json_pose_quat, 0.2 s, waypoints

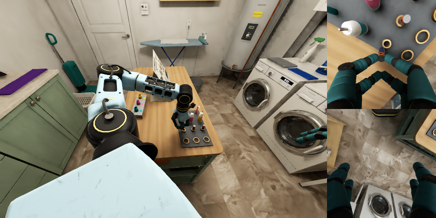R 566 -71 286, 0 0 -100, 0 100 0, 112, tips 19 -66 131, 19 66 131, -19 66 131, -19 -66 131. L 367 342 84, 0 0 -100, 6 -100 0, 8, tips 19 12 130, 19 -12 130, -19 -6 128, -19 5 128. Base. Head 59 45. Camera 97 70 594, 36 60 -71, 86 -52 0
{"right": {"position": [0.566, -0.071, 0.286], "rotation": [0.002, -0.001, -1.000, 0.001], "gripper": 0.112, "thumb": [0.019, -0.066, 0.131], "index": [0.019, 0.066, 0.131], "middle": [-0.019, 0.066, 0.131], "ring": [-0.019, -0.066, 0.131]}, "left": {"position": [0.367, 0.342, 0.084], "rotation": [0.001, -1.000, -0.030, -0.001], "gripper": 0.008, "thumb": [0.019, 0.012, 0.130], "index": [0.019, -0.012, 0.130], "middle": [-0.019, -0.006, 0.128], "ring": [-0.019, 0.005, 0.128]}, "base": [0.000, 0.000, 0.000], "head": [1.027, 0.793]}

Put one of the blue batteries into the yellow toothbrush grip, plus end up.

{"right": {"position": [0.565, -0.070, 0.287], "rotation": [0.001, -0.001, -1.000, 0.000]}, "left": {"position": [0.322, 0.383, 0.098], "rotation": [0.000, -0.996, -0.091, -0.001], "gripper": 0.000, "thumb": [0.019, -0.002, 0.123], "index": [0.019, 0.010, 0.119], "middle": [-0.019, 0.009, 0.120], "ring": [-0.019, -0.009, 0.120]}}
